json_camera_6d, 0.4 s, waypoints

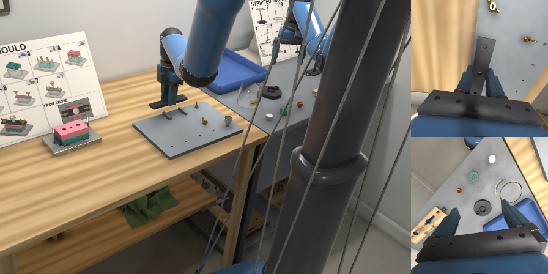R 305 -285 1626, -10 82 56, -98 1 -19, 94. L -129 -133 1530, -9 83 56, 62 49 -62, 32. Base. Camera 844, 10 -82 -56
{"right": {"position": [0.305, -0.285, 1.626], "rotation": [0.164, 0.566, -0.808, -0.981, 0.010, -0.192], "gripper": 0.094}, "left": {"position": [-0.129, -0.133, 1.530], "rotation": [0.781, -0.287, 0.556, 0.618, 0.487, -0.617], "gripper": 0.032}, "base": [0.000, 0.000, 0.000]}

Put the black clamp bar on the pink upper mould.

{"right": {"position": [0.305, -0.286, 1.626], "rotation": [0.164, 0.567, -0.807, -0.981, 0.011, -0.192], "gripper": 0.094}, "left": {"position": [-0.252, -0.114, 1.450], "rotation": [0.774, -0.290, 0.562, 0.625, 0.488, -0.609], "gripper": 0.000}, "base": [0.000, 0.000, -0.001]}
